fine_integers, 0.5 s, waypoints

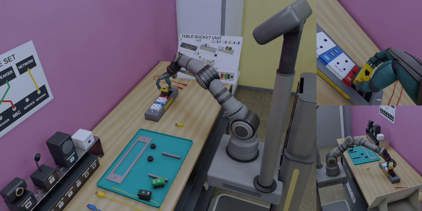R 562 -250 101, -1 1 -100, 100 4 -1, 44, tips 13 11 104, 18 67 105, 3 67 105. Base. Camera -57 965 900, 40 -73 -56, -90 -43 -10
56239,-25014,10103,-21644,-22598,-20,4415,1314,1052,10445,1812,6702,10545,296,6750,10532,0,0,0

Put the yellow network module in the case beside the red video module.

56656,-26366,9703,-22190,-22232,29,2874,1415,3054,10145,1792,5726,10441,392,5957,10328,0,11,-1
